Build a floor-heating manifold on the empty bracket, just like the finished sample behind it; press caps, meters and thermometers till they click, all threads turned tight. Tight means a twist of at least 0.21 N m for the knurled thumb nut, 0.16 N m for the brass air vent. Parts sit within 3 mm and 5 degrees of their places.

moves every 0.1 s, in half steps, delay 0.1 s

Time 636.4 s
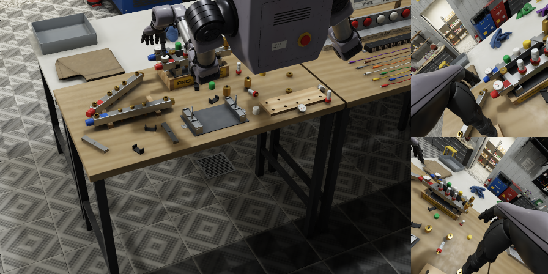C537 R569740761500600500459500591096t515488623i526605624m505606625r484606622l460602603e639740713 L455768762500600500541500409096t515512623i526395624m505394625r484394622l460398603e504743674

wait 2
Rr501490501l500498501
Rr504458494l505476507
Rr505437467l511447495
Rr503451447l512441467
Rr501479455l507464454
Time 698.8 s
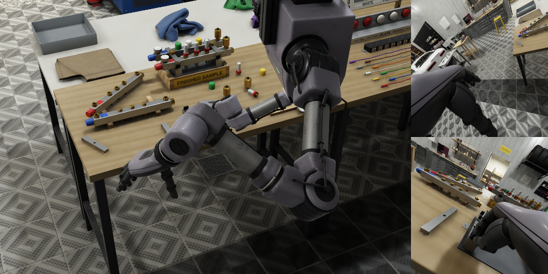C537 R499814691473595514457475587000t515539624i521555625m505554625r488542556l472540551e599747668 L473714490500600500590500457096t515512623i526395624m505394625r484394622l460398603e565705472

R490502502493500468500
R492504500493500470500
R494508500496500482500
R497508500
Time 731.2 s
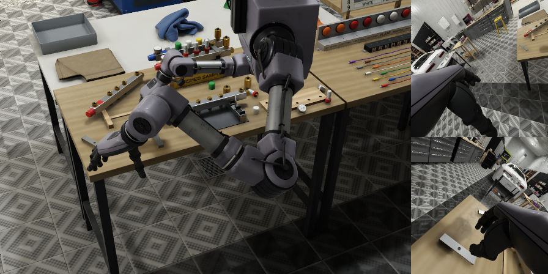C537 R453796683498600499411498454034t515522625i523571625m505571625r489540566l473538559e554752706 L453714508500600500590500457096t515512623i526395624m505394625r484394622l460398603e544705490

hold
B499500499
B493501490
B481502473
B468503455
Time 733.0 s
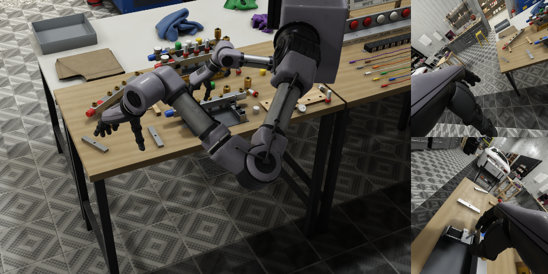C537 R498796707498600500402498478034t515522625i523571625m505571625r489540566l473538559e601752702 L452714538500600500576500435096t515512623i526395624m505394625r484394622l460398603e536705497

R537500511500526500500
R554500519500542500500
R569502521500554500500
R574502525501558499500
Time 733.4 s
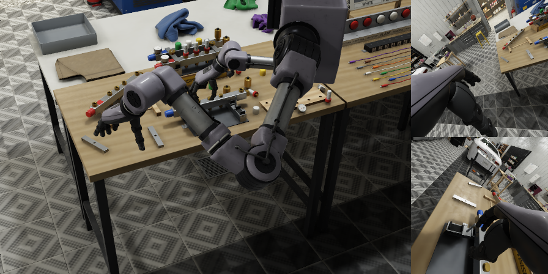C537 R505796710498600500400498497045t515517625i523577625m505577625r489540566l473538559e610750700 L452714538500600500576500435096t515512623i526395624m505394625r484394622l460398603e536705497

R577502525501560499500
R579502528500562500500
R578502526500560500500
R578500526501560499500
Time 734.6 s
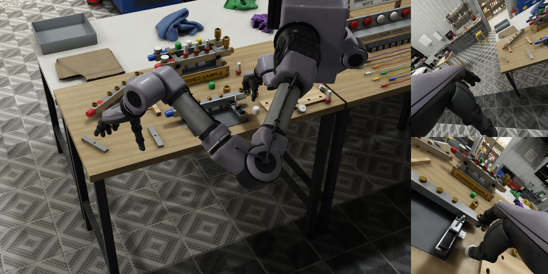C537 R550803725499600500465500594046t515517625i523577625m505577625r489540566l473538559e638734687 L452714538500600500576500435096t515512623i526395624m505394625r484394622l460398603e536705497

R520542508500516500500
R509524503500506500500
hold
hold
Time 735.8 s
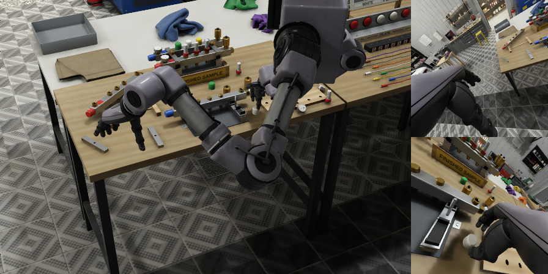C537 R558815727500600500483500599046t515517625i523577625m505577625r489540566l473538559e636736686 L452714538500600500576500435096t515512623i526395624m505394625r484394622l460398603e536705497

R500534500t500507499i500497500m500498500r500500499
R500534500t500502500i500499500m500499500r500501500
R499524501t500502500i500496500m500496500r500500501
R500516500t500503500i500495500m500496500r500500501
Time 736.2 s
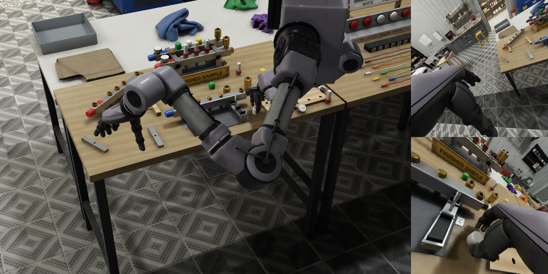C537 R557821727500600500484500599039t515522624i523575625m505576625r489540566l473538559e633738685 L452714538500600500576500435096t515512623i526395624m505394625r484394622l460398603e536705497

R500510500i500495500m500495500
Rt500504500i500495500m500496500
Rt500503500i500495500m500496500
Rt500503500i500495500m500496500
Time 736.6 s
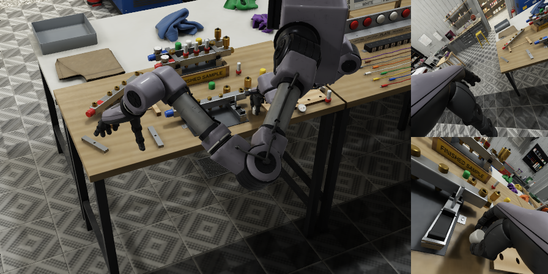C537 R557823727500600500484500599030t515524624i522569625m505570625r489540567l473538559e632739685 L452714538500600500576500435096t515512623i526395624m505394625r484394622l460398603e536705497

Rt500504500i499495500m500496500
Rt500499500i500499500m500495500
Rt500503499i500497499m500499499r500500499
Rt501512497i500494498m500496498r500500497l500500499
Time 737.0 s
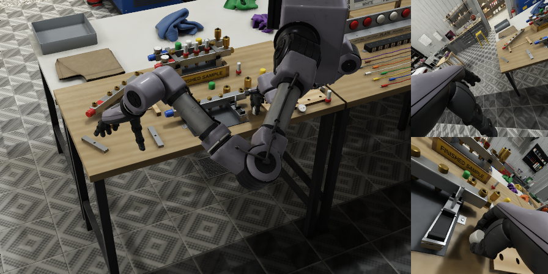C537 R557823727500600500484500599026t515525625i522566626m505566625r489540567l473538559e632739685 L452714538500600500576500435096t515512623i526395624m505394625r484394622l460398603e536705497

Rt501520494i499491497m500494497l500500497
Rt502519495m500493498r500500497
R500496500t502518495i499490497m500492497r500500497l500500498
R500490500t502518495r500500497l500500498
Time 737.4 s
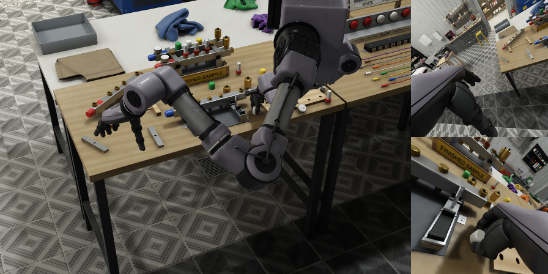C537 R557823727500600500484500599023t515528624i522565625m505566625r489540563l473538557e632739685 L452714538500600500576500435096t515512623i526395624m505394625r484394622l460398603e536705497

R500474500m500491497r500500497l500500498
R499456501t503519494r500500497l500500498
R490438504501498501500l500501498
R477428509t503520494i499489497r500501497l500501498
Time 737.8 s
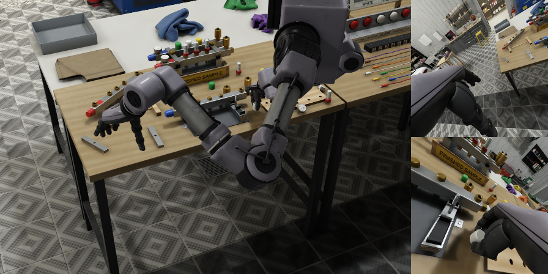C537 R557817727500600500484500599023t515528624i522565625m505566625r489540559l473538554e634737686 L452714538500600500576500435096t515512623i526395624m505394625r484394622l460398603e536705497

R459422516500496500500l500501498
R442424522501492499500
R425440528501490499500r500501499l500501498
R414458530500490500500
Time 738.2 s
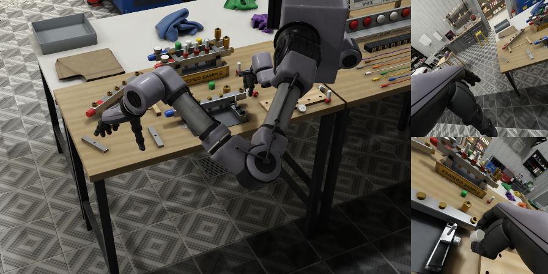C537 R548801731500600501480499598023t515528624i522565625m505566625r488541557l472539552e634737692 L452714538500600500576500435096t515512623i526395624m505394625r484394622l460398603e536705497

R404476535500488500500
R401494538500488500500
R401510538500488500500
R401520538501488501500
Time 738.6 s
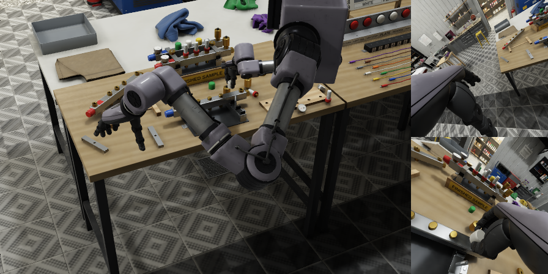C537 R528797738500600500472500596023t515528624i522565625m505566625r488542556l472540551e619745702 L452714538500600500576500435096t515512623i526395624m505394625r484394622l460398603e536705497

R408534533501488501500
R414548530501488501500
R422564528500490500500
R434572525501492501500
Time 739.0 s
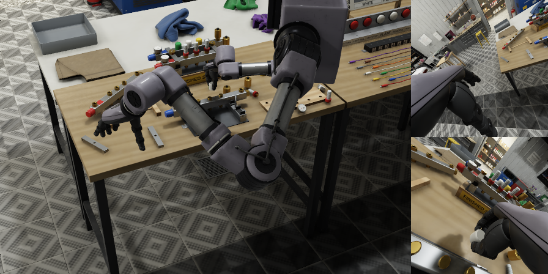C537 R509805746500600501464499593023t515528624i522565625m505566625r488542556l472540551e601752705 L452714538500600500576500435096t515512623i526395624m505394625r484394622l460398603e536705497

R448574519501494501500
R462564513501494501500
R479544507
R492524503
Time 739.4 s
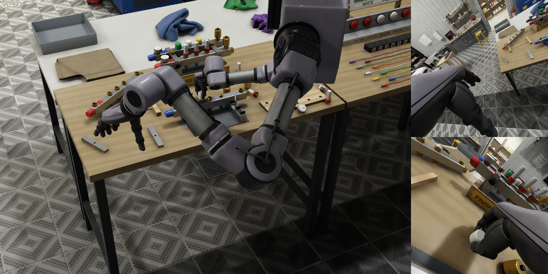C537 R499818749500600501460499591023t515528624i522565625m505566625r488542556l472540551e587755703 L452714538500600500576500435096t515512623i526395624m505394625r484394622l460398603e536705497

R500512500
hold
hold
hold
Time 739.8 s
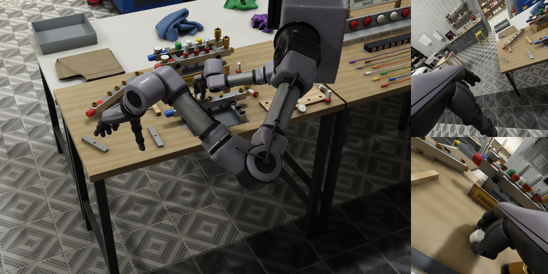C537 R498821750499600501459499591023t515528624i522565625m505566625r488542556l472540551e585755703 L452714538500600500576500435096t515512623i526395624m505394625r484394622l460398603e536705497

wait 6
R500502500
R500506500
R500510500
R500510500
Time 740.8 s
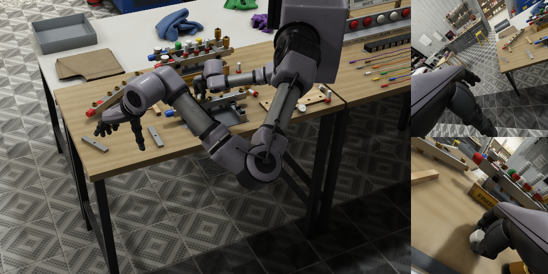C537 R498822750499600501459499591023t515528624i522565625m505566625r488542556l472540551e585755702 L452714538500600500576500435096t515512623i526395624m505394625r484394622l460398603e536705497

R500510500
R497510500
R500500500
hold
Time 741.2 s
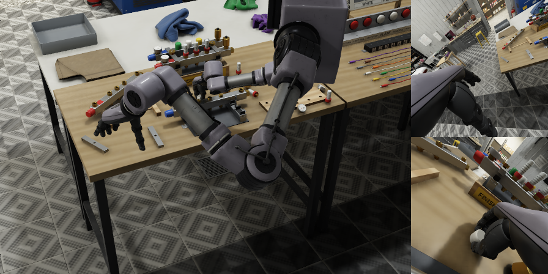C537 R498824750499600501459498591022t515528624i522564625m505566625r488542556l472540551e584755702 L452714538500600500576500435096t515512623i526395624m505394625r484394622l460398603e536705497

R501500499
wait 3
R497502500t503518495i499490497r500501500
Rt501508498i500496499m500496499
R500502500t500499500i500501500m500501500r500499500
